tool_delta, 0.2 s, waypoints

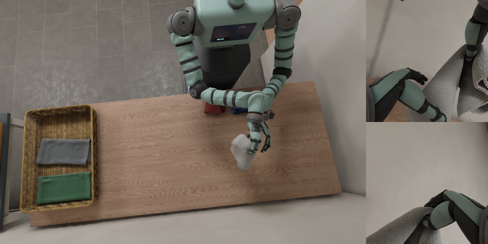R 267 825 47, -14 67 -73, -13 -74 -66, 5, tips 12 32 103, 18 49 105, 4 49 105. L 323 934 81, -59 34 -74, -71 23 67, 79, tips 12 7 104, 17 -85 105, 3 -85 105. Base. Camera 1186, -1 98 20, 100 1 0

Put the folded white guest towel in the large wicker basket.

R500500500500501499495t502511496i499491497m499497499 L500501510500499501499t500500500i500501500m500500500 B500500500
